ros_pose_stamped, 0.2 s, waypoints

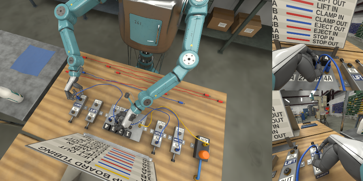R 637 -245 72, 43 59 -68, 81 -58 1, 3, tips 18 34 107, 18 58 108, 6 45 63. L 693 18 68, 22 -74 -63, -96 -28 -1, 2, tips 17 -34 107, 18 -57 109, 6 -45 63. Base. Camera 788 177 806, -39 -14 -91, -33 94 0
right_pose: {position: {x: 0.6373, y: -0.2451, z: 0.0718}, orientation: {x: -0.815, y: -0.421, z: -0.356, w: 0.179}}
right_gripper: {position: 0.0026}
right_thumb: {thumb_x: 0.0177, thumb_y: 0.0338, thumb_z: 0.1068}
right_index: {index_x: 0.0183, index_y: 0.0580, index_z: 0.1083}
right_middle: {middle_x: 0.0062, middle_y: 0.0449, middle_z: 0.0626}
left_pose: {position: {x: 0.6932, y: 0.0176, z: 0.0682}, orientation: {x: 0.721, y: -0.545, z: 0.345, w: 0.253}}
left_gripper: {position: 0.0024}
left_thumb: {thumb_x: 0.0170, thumb_y: -0.0337, thumb_z: 0.1068}
left_index: {index_x: 0.0184, index_y: -0.0575, index_z: 0.1091}
left_middle: {middle_x: 0.0064, middle_y: -0.0447, middle_z: 0.0627}
base: {forward: 0.0000, left: 0.0000, turn_left: 0.000}

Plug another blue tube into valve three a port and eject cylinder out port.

right_pose: {position: {x: 0.6373, y: -0.2451, z: 0.0653}, orientation: {x: -0.815, y: -0.421, z: -0.357, w: 0.179}}
right_gripper: {position: 0.0000}
right_thumb: {thumb_x: 0.0183, thumb_y: 0.0457, thumb_z: 0.0999}
right_index: {index_x: 0.0203, index_y: 0.0467, index_z: 0.1019}
right_middle: {middle_x: 0.0062, middle_y: 0.0448, middle_z: 0.0627}
left_pose: {position: {x: 0.6929, y: 0.0180, z: 0.0617}, orientation: {x: 0.718, y: -0.549, z: 0.351, w: 0.242}}
left_gripper: {position: 0.0000}
left_thumb: {thumb_x: 0.0191, thumb_y: -0.0484, thumb_z: 0.0988}
left_index: {index_x: 0.0212, index_y: -0.0433, index_z: 0.1002}
left_middle: {middle_x: 0.0064, middle_y: -0.0452, middle_z: 0.0624}
base: {forward: 0.0000, left: 0.0001, turn_left: 0.000}
